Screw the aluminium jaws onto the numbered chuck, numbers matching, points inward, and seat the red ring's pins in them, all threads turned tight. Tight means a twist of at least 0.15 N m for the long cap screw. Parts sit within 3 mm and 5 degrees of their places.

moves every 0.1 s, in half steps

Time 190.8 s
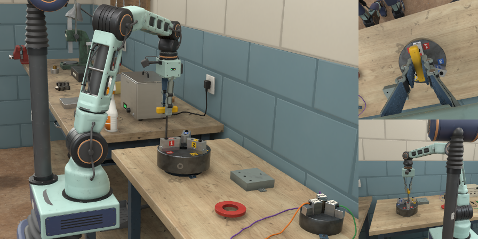C515 R491613689500600501470499595016e453531611

R500500500500606500500
R500500500500608500500
R500500500499608499500
R499500501499608499500
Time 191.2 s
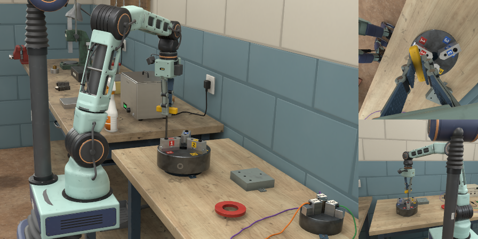C515 R491613689500600501549499587016e452531611

R500500500500608500500
R500500500501608499500
R500500500500608500500
R500500500500608500500
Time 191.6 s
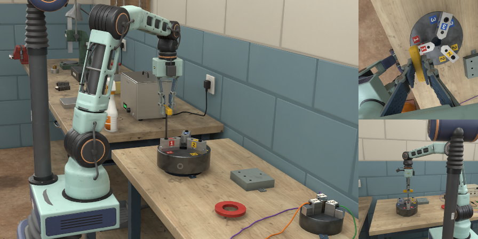C515 R491613689501600500597499523016e451531612

R500500500500608500500
R499500501500610500500
R500500500500606500500
R500500500500608500500
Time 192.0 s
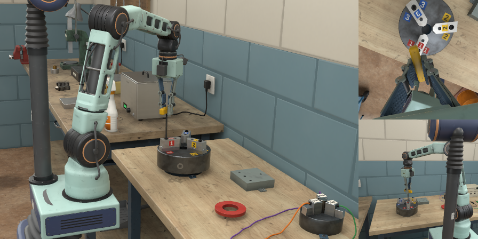C515 R491613690500600500583500445016e450531613

R500500500500608500500
R500500500500608500500
R500500500500608500500
R500500500500608500500
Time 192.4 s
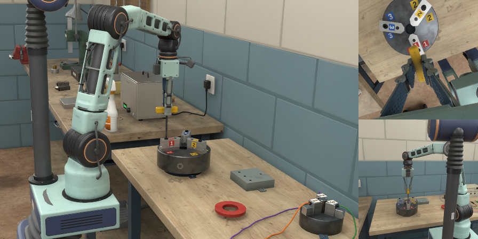C515 R491614690500600500515500401016e450531613

R500500500500608500500
R500500500500608500500
R500500500500608500500
R500500500500608500500
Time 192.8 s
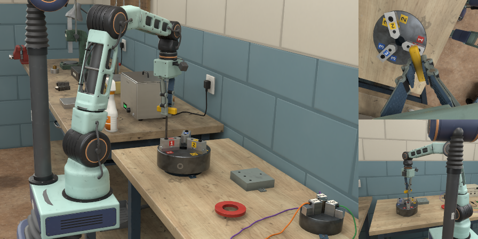C515 R491614690500600500438500422016e449531613

R500500500500608500500
R500500500500608500500
R500500500500608500500
R500500500500602500500
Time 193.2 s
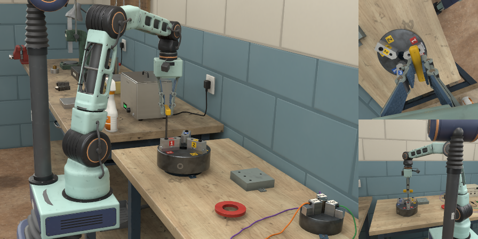C515 R491614690500600501400500493016e448531614

R500494500500562500500
R500488500500512500500
R500488500500454500500
R500496500500406500500
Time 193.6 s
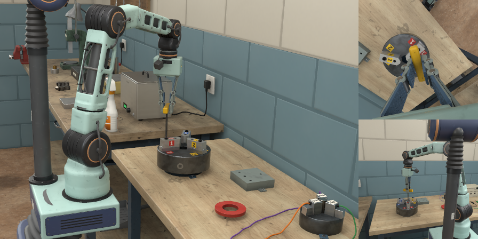C515 R491612690500600501400500504016e448531613

R501500501500386500500
R499500501500384500500
R500500500500384500500
R500500500500384500500
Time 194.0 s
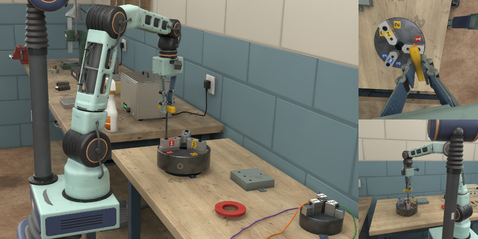C515 R491612690500600501432500426016e449531613

R500500500500382500500
R500498500500384500500
R500498500500382500500
R500500500500384500500
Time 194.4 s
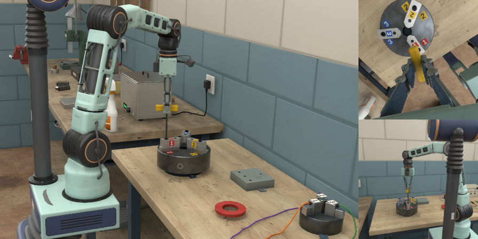C515 R491612690500600501515500401016e449531613

R499500499500382500500
R499500499500382500500
R500500500500382500500
R500500500500382500500e512500495
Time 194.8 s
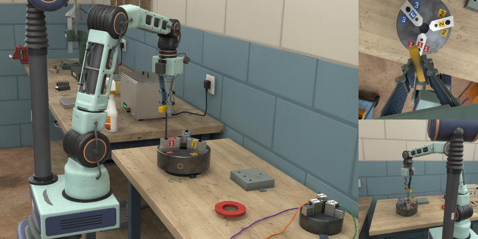C515 R491612690500600501587500450016e450531612

R500500500500384500500
R501500499500382500500
R500500500500382500500
R500498500500384500500
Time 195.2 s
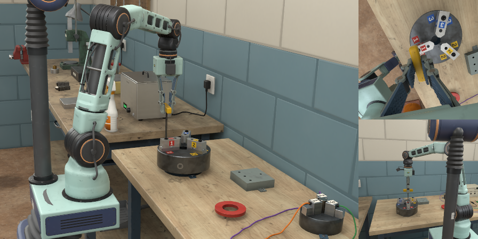C515 R491612690500600501593500536016e452531612

R501498499500382500500
R500500500500382500500
R500500500501382499500
R500500500501384499500
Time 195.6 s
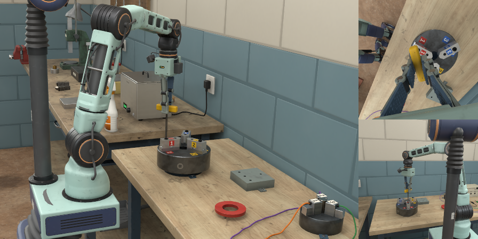C515 R491612690500600501530499595016e452531611

R500500500500382500500
R500500500500390500500
R501502499500434500500
R500506500500476500500
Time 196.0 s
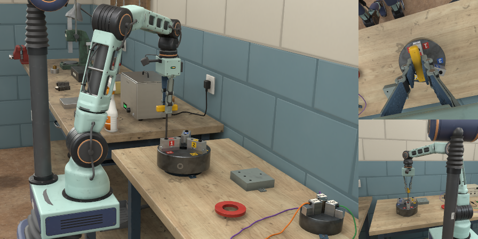C515 R491612690500600501459499591016e453531610

R500508500
R500508500
hold
hold
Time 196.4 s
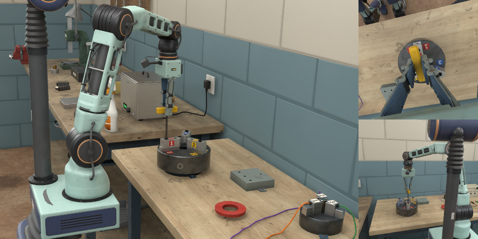C515 R491614690500600501457499590016e454531611

R500500500
hold
R500500500500508500500
R500500500500546500500
R500500500500586500500
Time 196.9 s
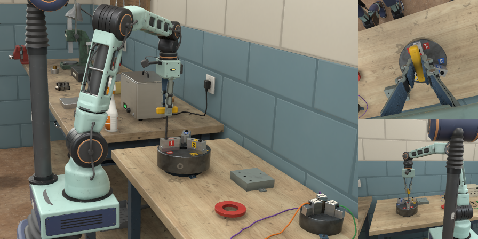C515 R491614689500600501471499596016e453531611

R500500500500604500500
R500500500500606500500
R500500500500608500500
R499500501500608500500
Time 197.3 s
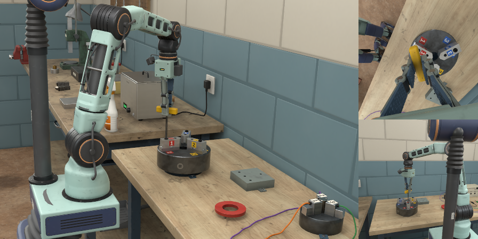C515 R491614689500600501548499588016e452531611

R499500501500608500500
R500500500500608500500
R500500500500610500500
R500500500500610500500
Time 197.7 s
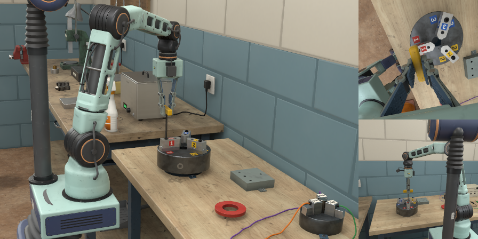C515 R491614689501600500597499523016e451531612

R500500500500608500500
R500500500500608500500
R501500501500608500500
R501500501500608500500
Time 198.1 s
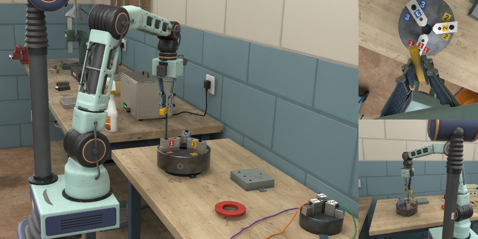C515 R491614690500600500583500444016e451531613

R500500500501606499500
R500500500501608499500
R501500501501608499500
R501500501500608500500
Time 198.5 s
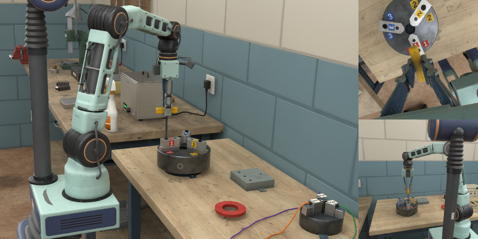C515 R491614690500600500515500401016e450531613

R501500501500608500500
R500500500501608499500
R500500500501608499500
R500500500501606499500
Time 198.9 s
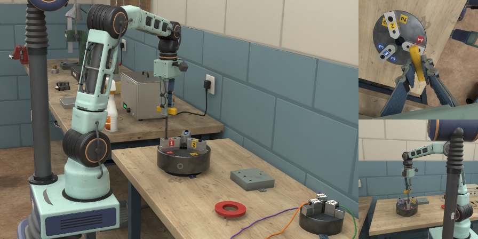C515 R491614690500600500438500422016e449531613

R501500501500608500500
R501500501500608500500
R501500501500608500500
R500498500501602499500
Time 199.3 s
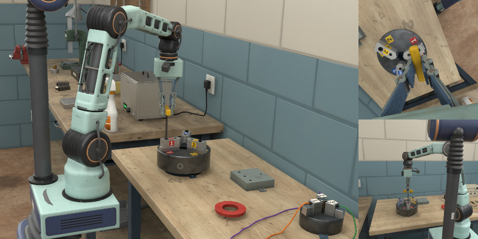C515 R491614690499600500400500493016e449531614

R500492500501562499500
R500488500501512499500
R501490501500454500500
R500496500500406500500
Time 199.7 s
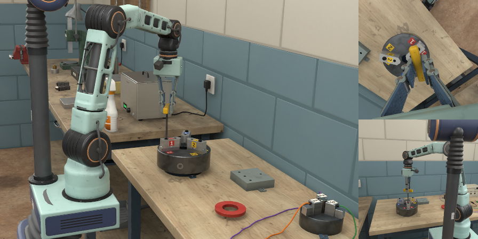C515 R491612690500600501400500504016e448531614

R500500500500388500500
R497500500500386500500
R499500499499384499500
R500500500499382499500
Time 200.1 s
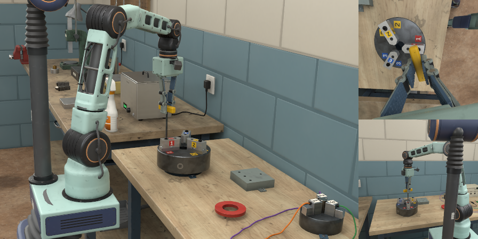C515 R491612690500600501432501426016e449531613

R500500500499382501500
R500500500499382501500
R500500500500382500500
R499500499500384500500
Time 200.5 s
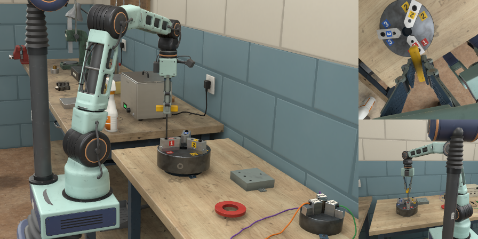C515 R491612690500600500515500401016e450531613

R499500499500384500500
R500500500500382500500
R500498500500382500500
R500500500500384500500
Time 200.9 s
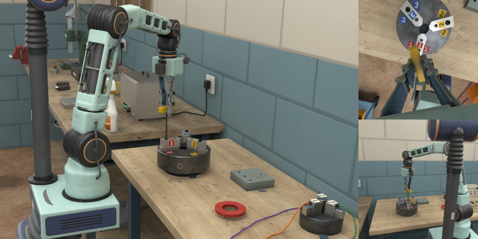C515 R491612690501600501587500450016e450531612

R500500500500382500500
R500500500500382500500
R501500499500384500500
R501500499499384499500e510502493
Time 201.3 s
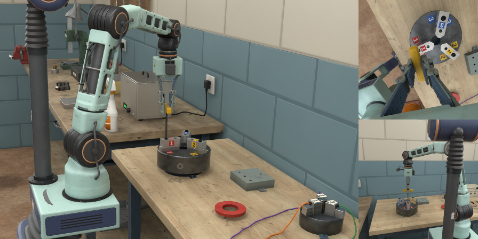C515 R491612690500600501593499536016e450531612

R500500500499382499500
R500498500500384500500
R500498500500382500500
R501500499500382500500
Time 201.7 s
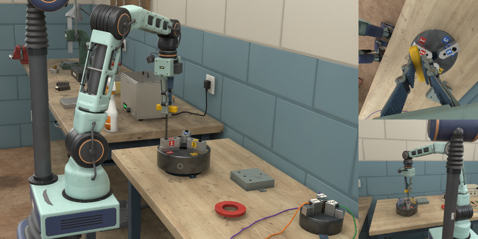C515 R491612690501600501530499595016e452531611

R500500500500384500500
R500500500500390500500
R500502500500432500500
R500506500500476500500
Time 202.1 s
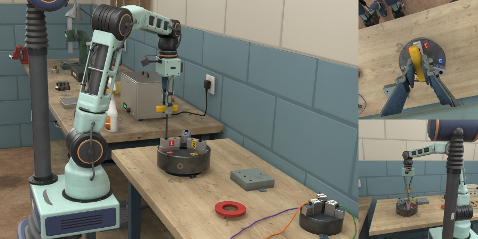C515 R491612690500600501458499591016e453531610

R500508500
R500508500
hold
hold
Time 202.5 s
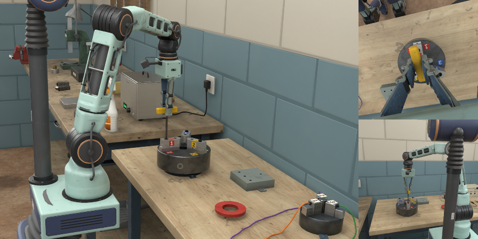C515 R491614690500600501456499590016e454531611

hold
R500500500500548500500
R500500500500598500500
R500500500500612500500
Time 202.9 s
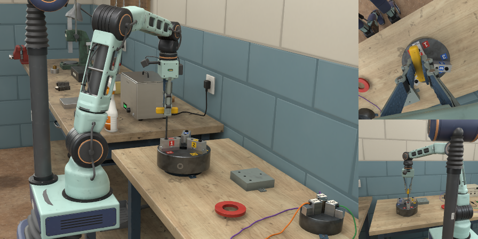C515 R491614689500600501492499600016e453531611

R500500500500612500500
R500500500500614500500
R499500501500616500500
R499500501500614500500
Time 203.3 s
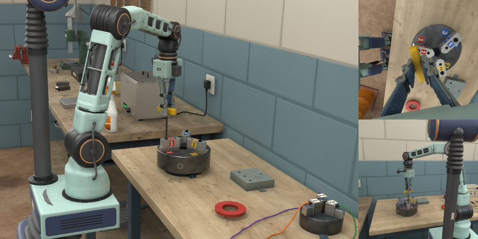C515 R491614689500600501571499571016e452531612

R499500501500614500500
R500500500500614500500
R500500500501614499500
R500500500501614499500
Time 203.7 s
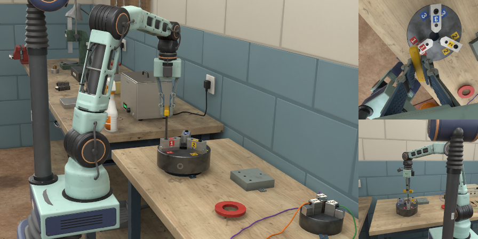C515 R491614689501600500600499492016e451531612

R501500501500614500500
R501500501501614501500
R501500501501616499500
R499500501501614499500
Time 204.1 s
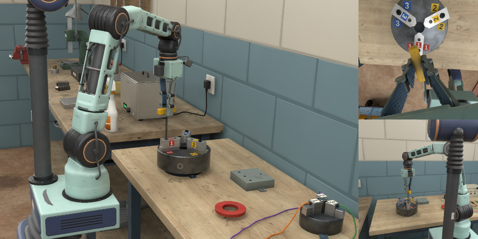C515 R491614690500600500558500418016e450531613

R501500501501614499500
R501500501501614499500
R501500501501612499500
R501500501501598499500
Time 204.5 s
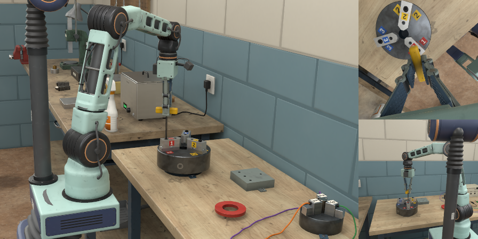C515 R491614690500600500475500403016e450531614

R501500501501578499500
R501500501501554499500
R500500500501534499500
R500500500500526500500
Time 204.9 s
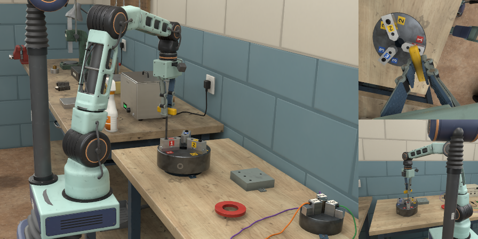C515 R491614690500600500437500422017e449531614

R500500500500524500500
R500500500500520500500
R500500500500496500500
hold
